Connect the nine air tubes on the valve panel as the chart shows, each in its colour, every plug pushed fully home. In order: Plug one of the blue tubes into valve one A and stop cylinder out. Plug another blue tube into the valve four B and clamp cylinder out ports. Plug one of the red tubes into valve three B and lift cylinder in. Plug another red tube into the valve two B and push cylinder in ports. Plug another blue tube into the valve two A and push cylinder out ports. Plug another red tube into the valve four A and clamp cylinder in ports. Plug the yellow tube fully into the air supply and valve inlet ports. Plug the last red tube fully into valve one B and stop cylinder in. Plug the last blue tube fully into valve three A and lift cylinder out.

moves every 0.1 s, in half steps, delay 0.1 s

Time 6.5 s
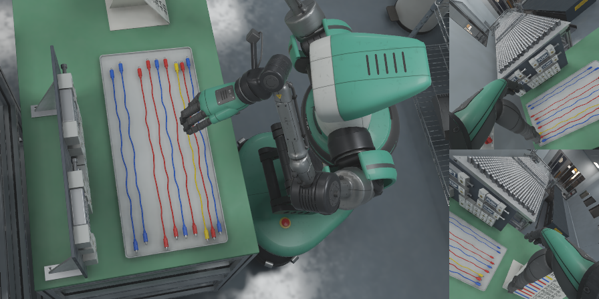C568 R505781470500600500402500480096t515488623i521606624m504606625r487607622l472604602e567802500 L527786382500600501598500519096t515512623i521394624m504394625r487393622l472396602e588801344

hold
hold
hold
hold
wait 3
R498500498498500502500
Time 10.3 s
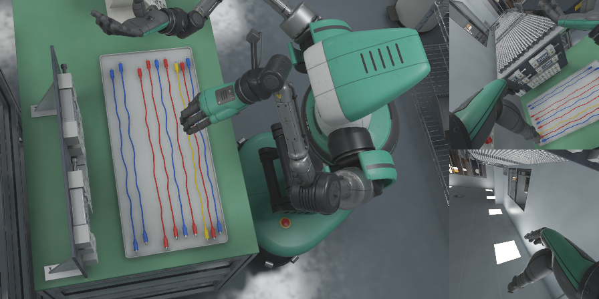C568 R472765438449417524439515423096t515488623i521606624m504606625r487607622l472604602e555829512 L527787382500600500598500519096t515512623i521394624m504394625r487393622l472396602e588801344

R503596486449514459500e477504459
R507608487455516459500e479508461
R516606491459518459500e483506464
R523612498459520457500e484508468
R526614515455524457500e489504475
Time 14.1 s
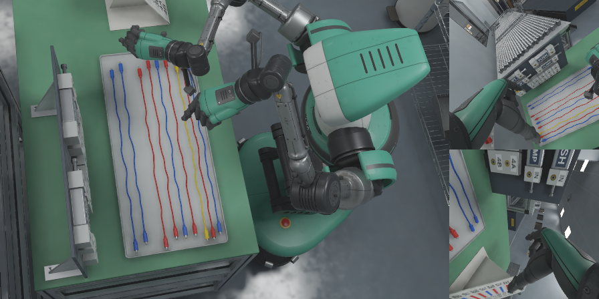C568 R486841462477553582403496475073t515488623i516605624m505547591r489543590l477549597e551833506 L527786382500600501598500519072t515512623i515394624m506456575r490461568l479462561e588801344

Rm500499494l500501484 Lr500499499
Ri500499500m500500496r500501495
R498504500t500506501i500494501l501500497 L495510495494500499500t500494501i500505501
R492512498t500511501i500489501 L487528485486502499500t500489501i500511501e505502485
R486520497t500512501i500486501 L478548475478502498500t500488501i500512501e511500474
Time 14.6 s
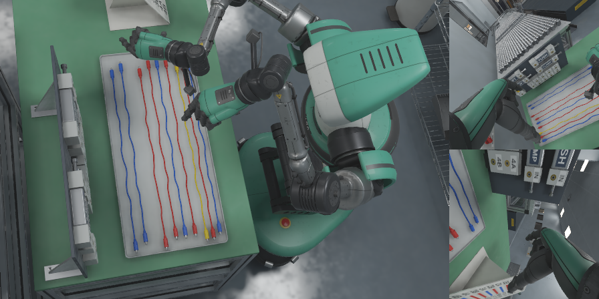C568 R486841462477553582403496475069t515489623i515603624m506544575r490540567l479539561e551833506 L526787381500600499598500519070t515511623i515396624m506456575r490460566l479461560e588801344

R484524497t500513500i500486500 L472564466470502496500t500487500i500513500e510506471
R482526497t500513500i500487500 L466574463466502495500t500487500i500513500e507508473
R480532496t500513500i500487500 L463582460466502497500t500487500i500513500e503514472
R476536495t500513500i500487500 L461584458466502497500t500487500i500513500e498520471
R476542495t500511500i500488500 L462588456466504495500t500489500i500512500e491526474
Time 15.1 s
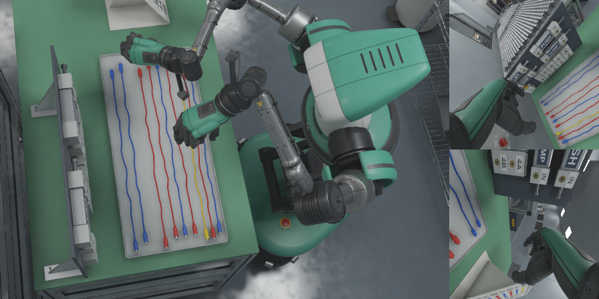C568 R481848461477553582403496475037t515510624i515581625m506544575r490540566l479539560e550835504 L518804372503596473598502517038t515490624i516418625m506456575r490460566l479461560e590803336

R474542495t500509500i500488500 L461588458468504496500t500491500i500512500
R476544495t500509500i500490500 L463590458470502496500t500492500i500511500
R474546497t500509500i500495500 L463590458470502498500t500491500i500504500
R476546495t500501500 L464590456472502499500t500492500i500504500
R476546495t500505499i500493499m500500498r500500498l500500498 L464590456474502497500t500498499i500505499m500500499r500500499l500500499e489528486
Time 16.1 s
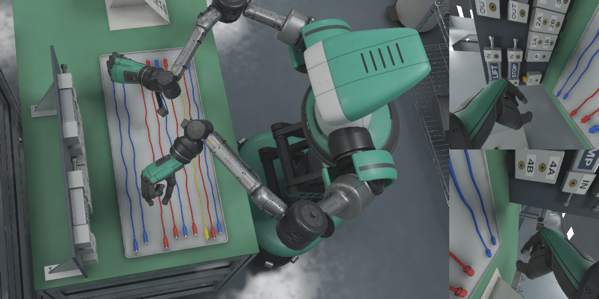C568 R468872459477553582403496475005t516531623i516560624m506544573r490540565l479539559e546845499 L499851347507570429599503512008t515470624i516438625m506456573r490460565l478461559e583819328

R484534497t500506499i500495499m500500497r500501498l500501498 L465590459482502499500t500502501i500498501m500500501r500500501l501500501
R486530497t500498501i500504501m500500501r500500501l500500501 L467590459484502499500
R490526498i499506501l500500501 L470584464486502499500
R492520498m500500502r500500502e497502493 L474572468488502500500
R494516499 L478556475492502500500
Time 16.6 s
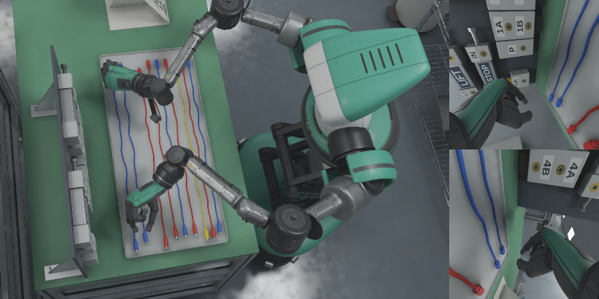C568 R464881458477553581403497475005t515532624i516561625m506543574r490540566l479539559e545849496 L490875335507557418599503511008t515470625i516437626m506456574r490460566l479461560e577830328

R494512499 L485540481494502501500
R498508500 L492522488
R500502500 L499508496
hold
hold
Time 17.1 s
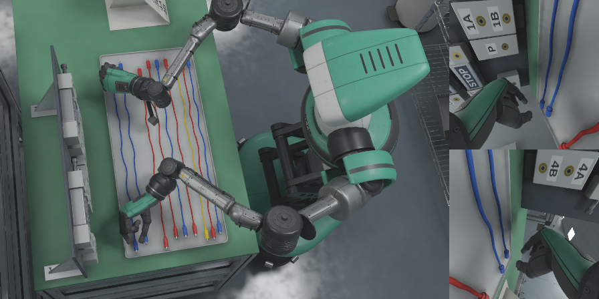C568 R463884458477553581403496475008t515530625i515563625m506544574r490540566l479539559e544850495 L486884331506553415599503509008t515470625i516437626m506456574r490460566l479461560e575835329

hold
R500514500500496500500 L500514500500502500500
R502528502500494500500 L500530500500504500500
R501536504500494500500 L500538500500506500500
R499532504500496502500 L500532500
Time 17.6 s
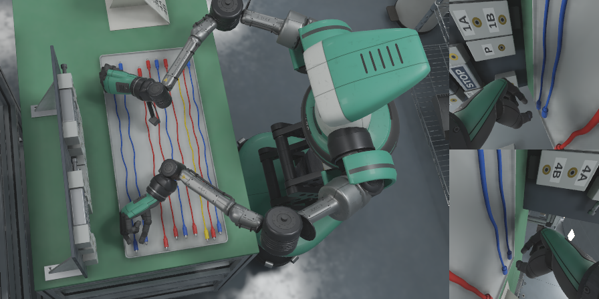C568 R463887458475553581404497473008t515530625i515563625m506544574r490540566l479539559e544851496 L486887331505553415600503508008t515470625i516437626m506456574r490460566l479461560e575837328

R502526500 L502526500
R502516500 L502516500
R502510500 L500510500
R500510500 L500510500
R500508500 L500510500
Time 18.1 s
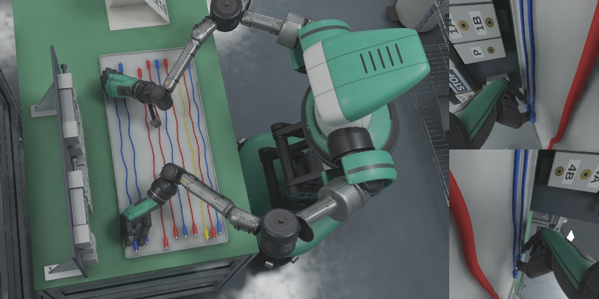C568 R463893458473553580404496471008t515530625i515563625m506544574r490540566l479539559e545854497 L486893331503553415600504506007t514469624i516437626m506456574r490460566l479461560e575839328

R500506500 L500508500
Lt504501500
Lt504502500i499499500
Rt503500500 L500506500t505502500
hold
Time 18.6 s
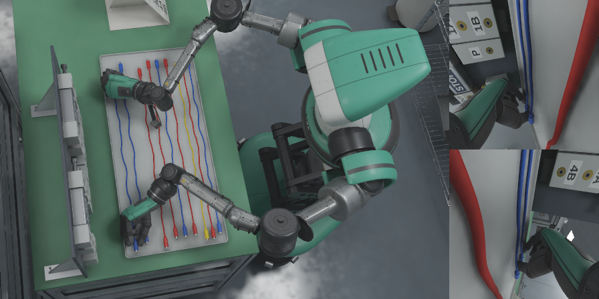C568 R463894458473553580404495471008t513530624i515563625m506544574r490540566l479539559e545855497 L486894331503553415600504506006t512468624i515437626m506456574r490460566l479461560e575840328

Rt504501500 Li500501500
Rt502505500i500496500 Lt504498501i501505500
Lt503498501
Rt502505500 Lt503497501i501506500
Rt502505500i501494500 Lt502496500i501507499
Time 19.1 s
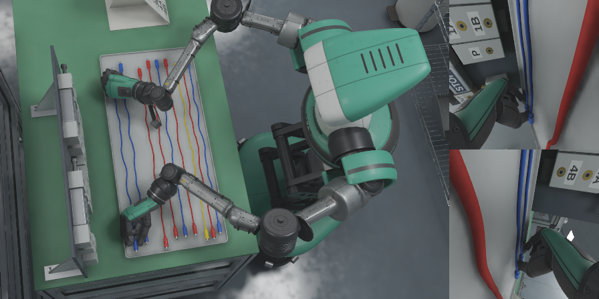C568 R463894458473553580404495471005t513533624i515562626m506543574r490540566l479539559e545855497 L486894331503553415600504506004t513467624i515439626m506456574r490460566l479461560e574840328

Rt502505500 Lt501495500i501508499
Rt502505500i501493500 Lt501495500i501509499
Rt502503499i501494498 Lt501498499i501507498
Rt502508497i502490496m500500499r500500498l500500499 Lt502493497i502511496m500500498r500500498l500500498
Rt502513495i502486494m500500497r500500497l501500497 Lt503488496i503516494m500500497r500500497
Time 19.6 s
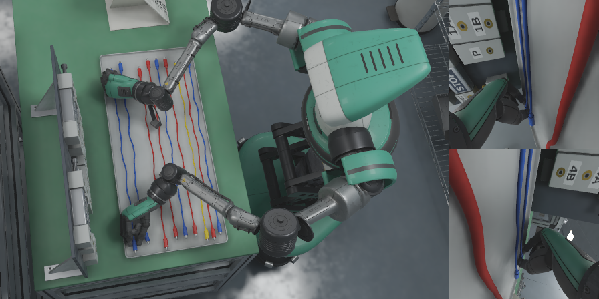C568 R463894458473553580404495471001t514536625i515559627m506543574r490540566l479539559e545855497 L486894331503553415600504506001t514464625i515441627m506456574r490460566l479461560e574840328

Ri502486494r500500497 Lt502487496i503516494m500500497r500500497l501500497
Rm500500497r500500497l501501497 L502504498i503517494m500500497r500500497
Ri502485495m500500497r500500497 Lm500500497r500500497l501500497
Rm500500497r500500497l500500498 L500502500m500500497r500500497
Rm500500497r500500497l500500498 L500504500m500500497r500500497l500500498
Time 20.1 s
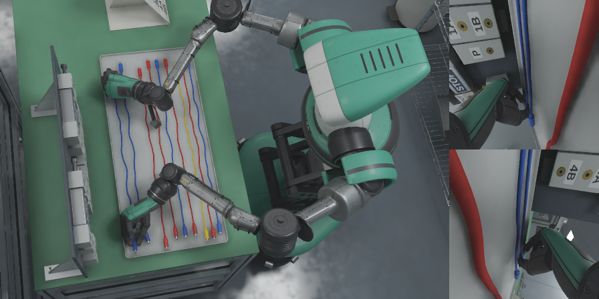C568 R462894458473553580404495471000t514537624i516559625m506544570r490540562l479540556e545855497 L486894331503553415600504506000t514463624i516442626m506456570r490460562l479461556e575840328

Lm500500497r500500497l500500498
Rm500500497r500501497l500501498
R500498500 L500496500m500500497r500499498l500499498
R500488500 L500488500e502486502
R500472500m500500497r500501498l500501498 L500472498
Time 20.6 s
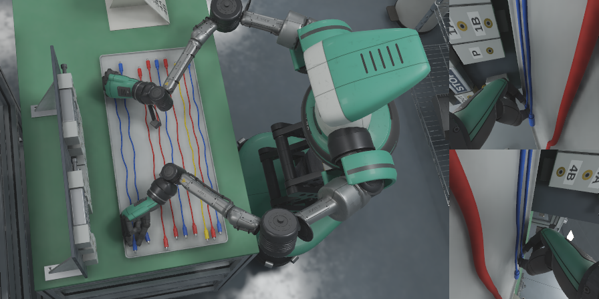C568 R463894458473553580404495471000t514537624i516558626m506544566r490541558l479541553e545854497 L486894331503553415600504506000t514463624i516442626m506456566r490460558l479460553e575840328

R502454500t502509497i502491497 L502456500t502491497i502511496m500499498r500499499l500499499
R502460500t502506498i501494498m500501499r499502499l500500499 L502462500t501494498i501508497m500499499r499498499
R500478500m500500501r499501501l500500501 L502482500m500500501r499498500l500499500
Rm500500502 Li501507498l500500501
Rr500499502l501499502 L498500500t502492498r500500501
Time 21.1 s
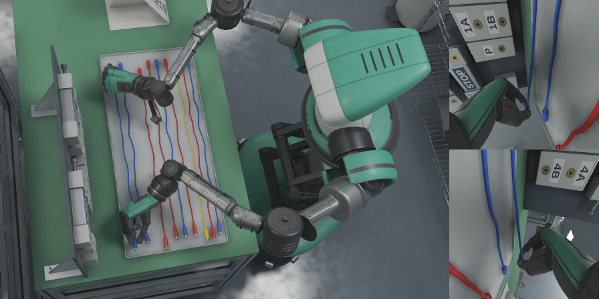C568 R463886458473553580404496471000t514536624i516558626m507545564r490543556l478542551e545851497 L486886331503553415600504506001t514465624i516443626m506455564r490458557l478459552e576836328

hold
L502498500
hold
hold
R506486489500484498500e507486518 L502482498500516500500
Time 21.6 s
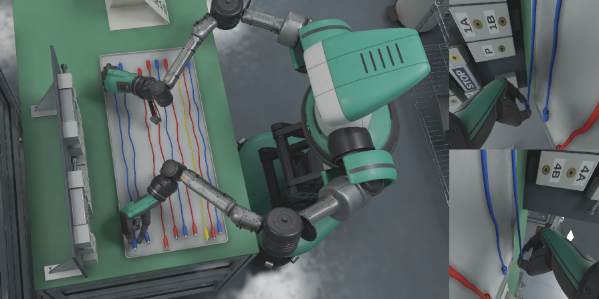C568 R462886458473553580404496471000t515536624i516558626m507544565r490542558l479541553e545852497 L486886331503553415600504506001t515465624i516443626m506456565r490458558l478459552e576836328

R511470476500468498500e512478533 L505464497500532500500
R516462460500462500500t501507498i501493498m500500501 L511452498500538500500t501492498m500500501r500500501l501500501
R519468447500462500500i501494498 L511454496498538500500t501493498
R517470434500460500500 L507456495500538500500
R518476426500460500500i501493498 L507458493500538498500t501491497i501509497r500500499
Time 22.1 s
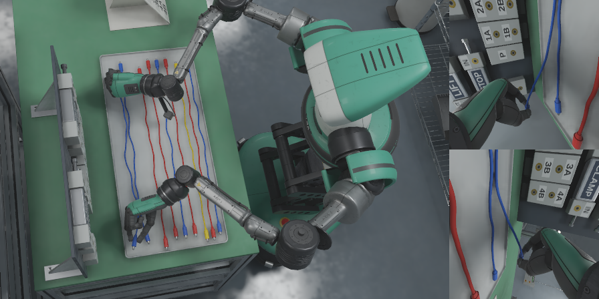C568 R465879450454553571415496448000t514536624i516558626m507544566r490542558l479541553e547848503 L486878331482552417598503481001t514465624i516442626m506456566r490458559l479459553e585832318

R520478418500462500500i501494498e499488494 L509456494500540498500t502492498i501508498e561488459
R523476413500462500500e496486487 L510456492500540500500t501491497i501509497m500500499l500500499e559490461
R524476409502462500500e494488480 L510458492500538500500t502490497i502511496m500500498r500499499
R524480407500460498500i501493498e494492480 L508458491500538500500t502488497i502512496r500499498l500500498
R523484405500460498500i501494498e492492476 L508458491500538498500t502487496i502513496l500499499
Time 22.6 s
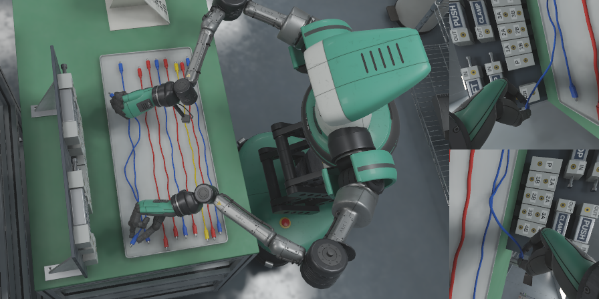C568 R469873427432552552438497422000t514536624i516558625m507544566r490542558l479541553e546845501 L487867330455552428585502448000t514465624i516443626m506456565r490458558l478459553e600829307

R521480402500460500500t501508498i501492498m500500499e491492472 L506458489498538498500t502485495i501514495m500499499l500499499
R519482402500462500500t501509497i501491497r500501499l500501499e490492466 L506460491498538498500t502486495
R517482403500462500500t501510497i501490497m500501498r500501498 L502462490500538498500i502514495
R512482407500460500500t501512496i501488496l500501498 L496462487500540500500
R507488410500460500500t502513496i502487496m500500498 L492466486500540500500
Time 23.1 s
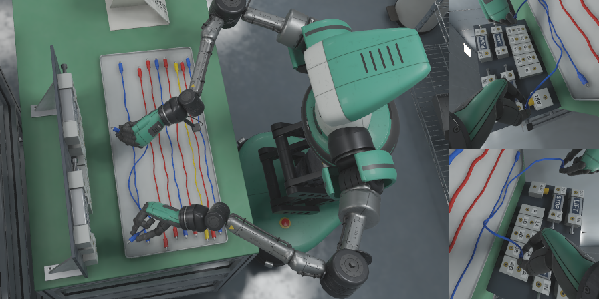C568 R474868400418552525469498405000t514536624i516558626m507545565r490542558l478541552e544843492 L488856328433553447563501422000t514464624i516443626m507455563r490457556l478458551e611829302

R498490414500460500500r500501499 L484468487500538500500
R487492418500460500500m500500499 L476472485500538498500
R473496428500462498500i502487495e497490455 L464478485498538498500
R463500440500464498500 L454486487500538500500
R461502462500474500500 L453496491500530500500
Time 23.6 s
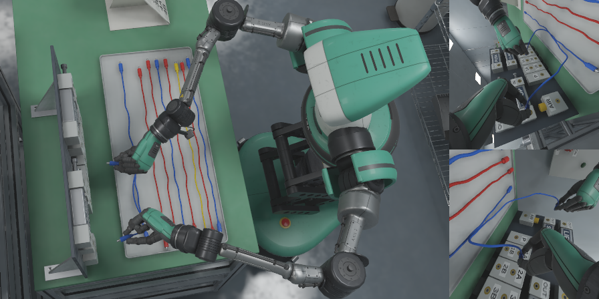C568 R473866377415552496504500400000t514536624i516558626m507545563r490543556l478542551e542842481 L482848325420553472533500405000t514464624i516443626m507455563r490457556l478458551e608833301

R463502481498484502500 L463500493500520502500
R478500496498492502500 L480500496t502488497i502512496m500500499
R494500501 Lt501492498i501508497
Rt502509497i502492497 Lt501493498i501507498m500501501l501501501
Rt502506498i501495498 L502498500m500501502r500500501
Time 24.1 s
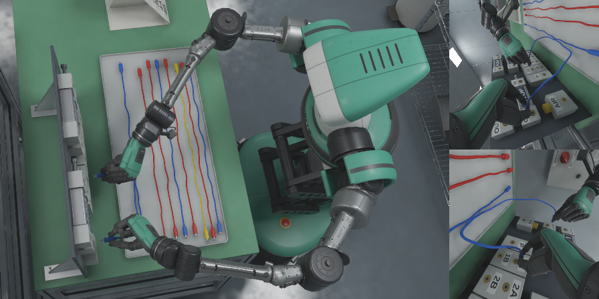C568 R466867371416552484518499402000t514536624i516557625m507545563r490543556l478542551e542843474 L474848323416553485517500402001t514465625i516443626m507455563r490457556l478458551e598837306

Rt502507498m500500502r500499501l501500501 Lm500501503
Rm500499502r500499502l501499502 Lr500501502l500500501
Rt501507498m500499502
R498504500 L498504500
R496514499 L494514499
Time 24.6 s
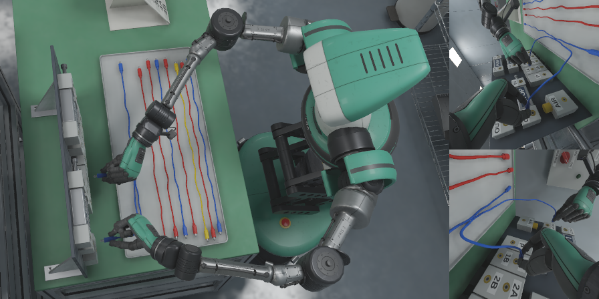C568 R466867371416552484518499402000t514536624i516558625m507544565r490542558l479541553e542843474 L474848323416552485518500402000t514464624i516442626m507456566r490458558l478459553e598836306

R494520497500498498500 L490520498
R491518496 L488518500
R488510498 L488512500
R488504500 L488504498
R488498498 L488500498
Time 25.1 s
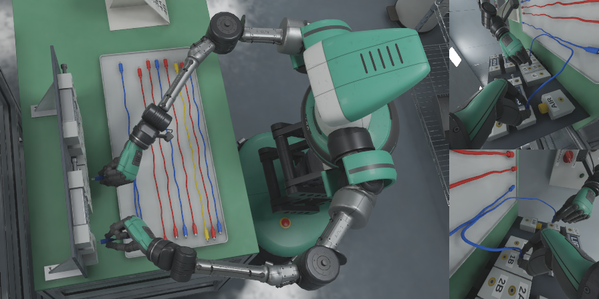C568 R464871370417553483519499402000t514536624i516558625m507544565r490542558l479541553e542845472 L472852323416552485518500402000t514464624i516442626m507456566r490458559l478459553e596838307

R488498498 L486500497
R490500498 L490500500e490494508
L496498499
Lt501492497i501509497
Lt501490497i502510497m500500499r500499499
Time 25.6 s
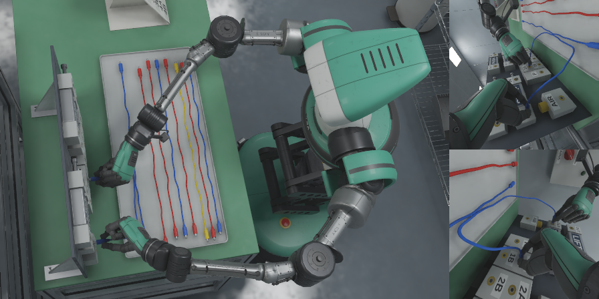C568 R461871369417553483519499402000t514536624i516558625m507544565r490542558l479541553e542846470 L469852323416552485517500402000t515464624i516442626m507456566r490458559l478459553e593838309

Lt501493498i501507498
Lt501492498i501508498
Lt501490497i501510497
R496498501500500498500 L496500497500502498500t501488496i502512495m500499499r500500499l500500499
R494498501501500494500i501493498 L494498497501504494500t501486496i502514495
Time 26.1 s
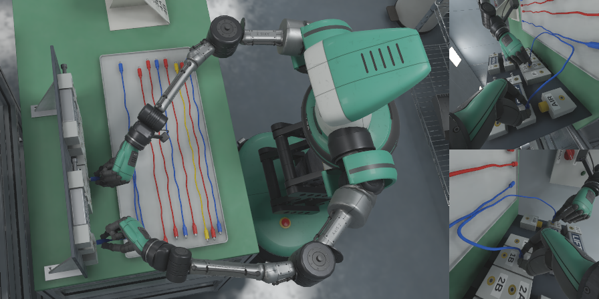C568 R461871369417553483519499402000t514536624i516558625m507544565r490542558l479541553e542846470 L469852323416552485518500402000t515464624i516443626m507456565r490457558l478459553e593838309

R492498498502500492500t502508498i501492498 L493498497502504492500t502485495i503515495m500499499r499499498
R492500498t501509498i501491498m500501499r500500499l500501499 L490500498t502484495i503515495m500500499l500499499
R492502500t501511497i501490497 L490502498i503516494
R489504502t501512496i502488496m500501498r500501498 L490504498t501485495
Rt501513495i502486495l500500499 L490504498
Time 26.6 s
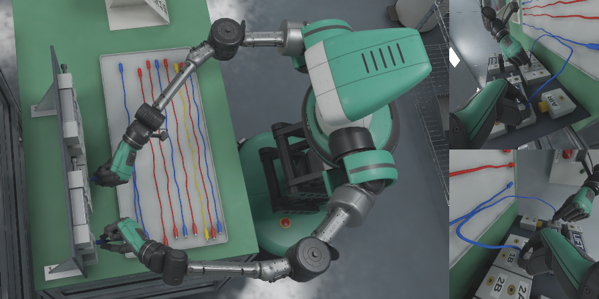C568 R461870369419556484519499402000t515537624i516558626m507545564r490542558l478541552e542846468 L469851322418556488515500401000t515464624i517443626m507455563r489457556l478458551e590837311

Rt501515495i502485495
Rt501514495
hold
hold
R489502502500498500500 L490502498500498498500
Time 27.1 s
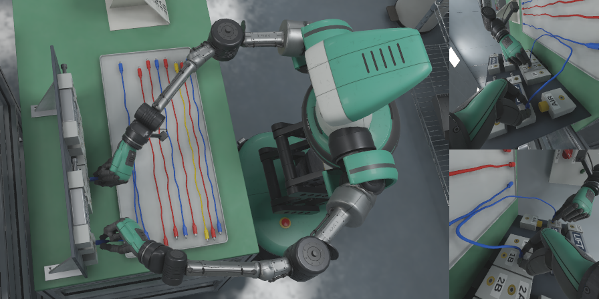C568 R461870369419556483519499402000t515537624i516558626m507545563r490543556l478541551e542846468 L468852322418556488515500401000t515464624i517443626m507455563r489457556l478458551e590837312

R487502502500494498500 L488502498501496496500
R485504503
L488504498
hold
R487504502
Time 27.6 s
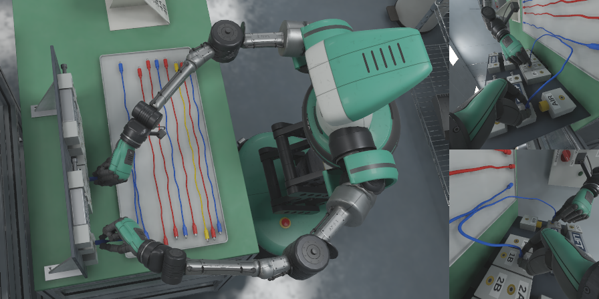C568 R460870369420557481522499403000t515537624i516558626m507545563r490543556l478541551e542848467 L468851322419557487517500401000t515464624i517443626m507455563r489457556l478458551e589837312

hold
hold
Rt500513496 Lt502486495i501514495
R494504501t500506498i501493498 L494504499t501493498i500507498
R498502502t500499500i500501500 L498502502t500501500i501500500
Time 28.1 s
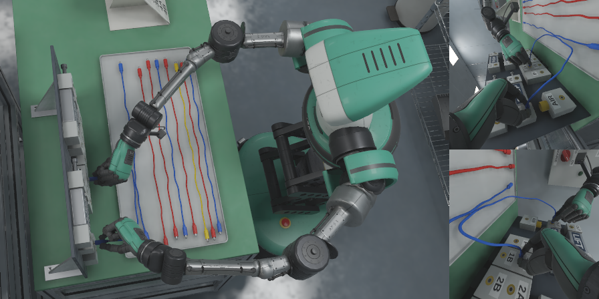C568 R460870369420557481522499402000t515537624i516558626m507545563r490543556l478541551e542848467 L468851322419557487517500401000t515464624i517443626m507455563r489457556l478458551e589837312

R500502502 L500500500i501499500
R502500502t500499500i500502500 L502500500t500501500i500499500
R512502502501504504500t500498500i500502500e499482514 L512504502499498506500t500502500i500498500
R520504504500506510500t500497500i499503500e499476524 L521508506498496510500t500503500i500497500
R520504502498504508500t500496500i499504499m500500503r500500503l501498502e500484520 L520506504498496508500t500505500i499495499m500500503r500500503l500500502
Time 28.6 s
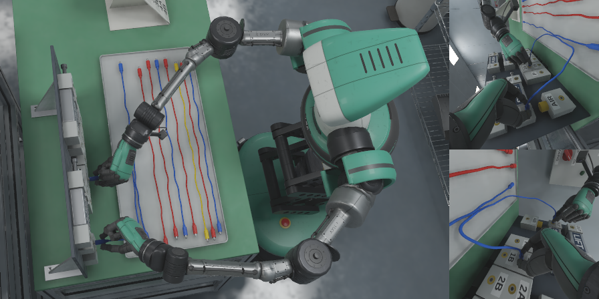C568 R461871370418555483520500402004t515534624i516561626m507545563r490543556l478541551e542846469 L469852322418555485518500402004t515467624i517440627m507455563r489457556l478458551e591837310

Ri499502499m500499506r500500504l501498506 L509500504t500503500m500500506r500502506l501502504
Ri500501500m500499504r500499504 L502502502500500502500t500501500i498498499r501504505l501503506
Rm499499506r500496504l500499503 Lm500501503r500502505l501502503
Rm499499505r500498505l500500502 Lm500500502r500499503l500500503
Rm500500505r500498503l500500502 L502498500m500500502r500499503l500500502
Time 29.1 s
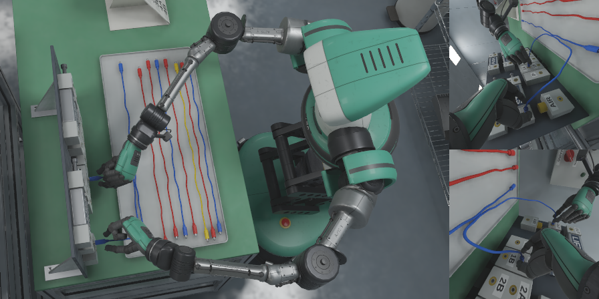C568 R463871370417553484519499402008t515531624i515564626m506544570r490540562l479539557e542844472 L471853323416552484519500402009t515470624i515436625m507456569r490460563l478461556e596838307

Rm500500502r500500502 Lr500500502
Rm500500502r500500502l500500502 Lm499500502l501500501
Lm499500502r500501501l501500501
L502498500
Lm500500502r500500501
hold
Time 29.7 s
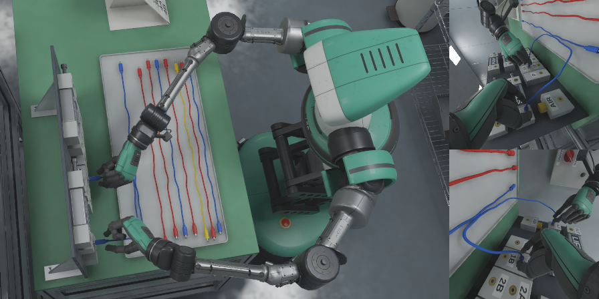C568 R463871370417553484519499402008t515531624i515564626m506543574r490540566l478539560e542844472 L471852323416552484519500402009t515470624i515436625m506456572r490460566l479460559e596838307

hold
R502498500t500502500i500496499 L500498502t500497500i500502500m500501501
Rt501504500i501493500 L500496502t500495500i500504500
Lt500495500i500505500
Rt500504500i500495500 L500496500t500495500i500505500
Rt500504500i501494500 Lt500495500i501505500
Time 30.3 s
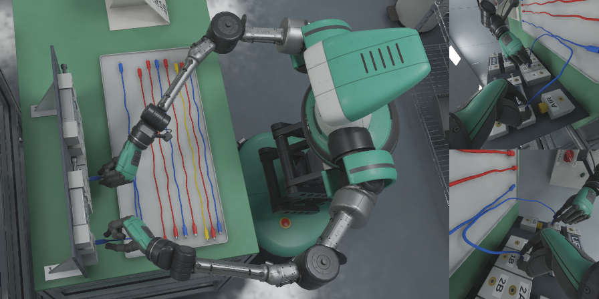C568 R463871370417553484519499402002t515534624i516558626m506543574r490540566l478539560e542844472 L471852323416552484519500402002t515466625i515439625m506457574r490460566l479460559e596838307

R500498500t500504500i501494499 Lt500495500i501505500
R498498500t500501500i500497499 L498500500t500500499i501505500
R494498499t500504499i500495498m500500499r500500499l500500499 L494500499t500496498i500504498
R494500499t501510497i502489497m500500497r500500497l501500497 Lt500491497i501508497m500500498r500500498l500500498
Rt501514495i503485495 Lt501485495i502511495m500500497r500500497
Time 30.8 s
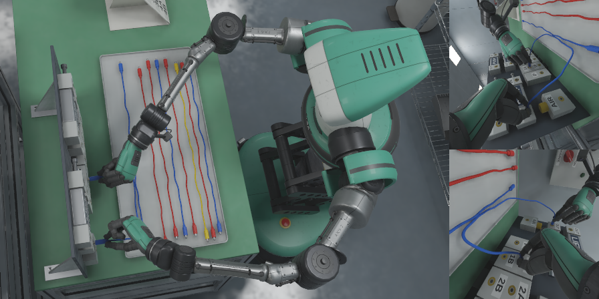C568 R463870370417553483519500402000t515535625i516554626m506543574r490540566l478539560e542844471 L471852323416552484519500402000t515463624i516445626m506457574r490460566l479460559e595838307

Rt501514495m500500497r500500497l501501497 Lt501488496i502510496m500500497r500500497l501500497
R496502501500502500500t501515495i502485494m500500497r500500497l501500497 Lt501488496i502511496m500500497r500500497
Rm500500497r500500497l500500498 Lt501487496i502512496m500500497r500500497l501499498
Rm500500497r500500497l500500498 Lm500500497r500500497l500500498
hold
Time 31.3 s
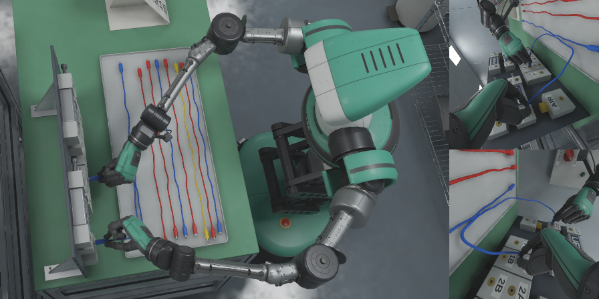C568 R463870370417553484519499402000t516536624i518553626m506543569r491540561l479539555e542844471 L471852323416552484519500402000t516461624i517444625m506456570r490460562l479460556e595838307

Rm500500497r500501497l500501498 L492500498i501513495m500500497r500499497l500500498
R494502501 L489502496
Rm500500497l500501498 L485502495
R492504498m500501498r499501499 L481504494t500487495m500500497r500499498l500499498
L479506492
